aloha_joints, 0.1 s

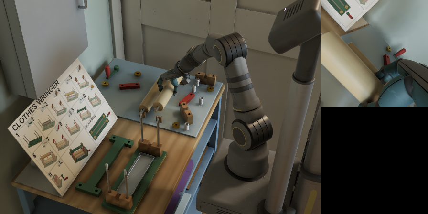R joints 34 26 -12 108 62 34 -93, 445 -265 76, 0 0 -100, 100 0 0, 35, tips 12 15 104, 18 62 106, 3 64 105. Torso joints 429. Base. Camera -86 1102 1249, 29 -70 -65, -93 -38 -1
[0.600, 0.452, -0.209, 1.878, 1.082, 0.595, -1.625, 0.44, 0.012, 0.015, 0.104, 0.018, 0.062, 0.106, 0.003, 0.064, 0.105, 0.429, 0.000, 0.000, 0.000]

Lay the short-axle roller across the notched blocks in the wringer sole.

[0.392, 0.249, -0.279, 1.932, 0.797, 0.600, -1.232, 0.26, 0.014, 0.036, 0.099, 0.018, 0.048, 0.102, 0.003, 0.056, 0.103, 0.429, 0.000, 0.000, 0.000]
